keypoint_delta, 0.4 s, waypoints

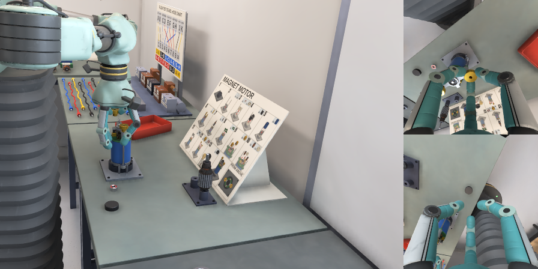R -178 378 912, 0 100 0, -98 0 -20, 30, tips 0 -23 147, 20 11 147, -19 11 146. L -232 399 1209, 0 100 0, -32 0 95, 20, tips 0 18 146, 16 -9 146, -16 -9 146. Base. Camera 1378, 3 36 93, 100 -8 0

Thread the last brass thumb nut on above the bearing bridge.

R500500500505500501496500499t500501499i500500500m501500500 L516498484504500484496500513t500494497i492504496m507505496 B500500500
